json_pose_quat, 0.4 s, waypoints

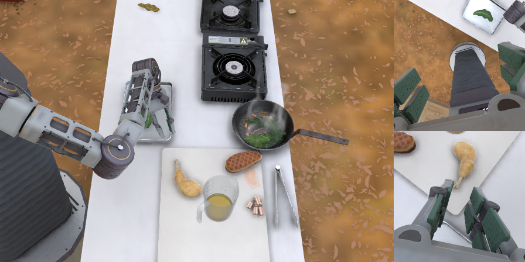R 505 -433 151, -15 -59 -79, -93 36 -9, 30. L 508 -21 701, 0 0 -100, 0 -100 0, 112. Camera -183 -1194 1598, 43 38 -82, 71 -71 4
{"right": {"position": [0.505, -0.433, 0.151], "rotation": [0.241, 0.523, -0.788, 0.217], "gripper": 0.030}, "left": {"position": [0.508, -0.021, 0.701], "rotation": [0.001, -1.000, 0.000, 0.001], "gripper": 0.112}}

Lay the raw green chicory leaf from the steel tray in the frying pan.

{"right": {"position": [0.579, -0.304, 0.169], "rotation": [0.142, 0.480, -0.859, 0.108]}, "left": {"rotation": [0.000, -1.000, 0.000, 0.001]}}
